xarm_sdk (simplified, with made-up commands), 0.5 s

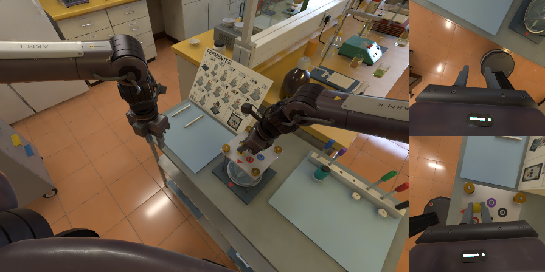R 536 11 215, 10 41 -91, 97 -23 0, 16. L 430 279 271, 0 0 -100, -19 -98 0, 37. Base. Camera 130 24 750, 60 18 -78, 29 -96 0
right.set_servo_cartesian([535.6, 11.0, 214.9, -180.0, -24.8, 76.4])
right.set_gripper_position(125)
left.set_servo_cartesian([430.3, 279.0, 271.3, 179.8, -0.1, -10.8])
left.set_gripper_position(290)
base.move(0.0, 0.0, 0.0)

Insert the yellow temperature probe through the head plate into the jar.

right.set_servo_cartesian([534.9, 10.4, 199.8, -179.9, -24.7, 76.4])
right.set_gripper_position(240)
left.set_servo_cartesian([430.2, 279.1, 271.4, 179.8, -0.1, -10.8])
base.move(0.1, 0.2, 0.0)
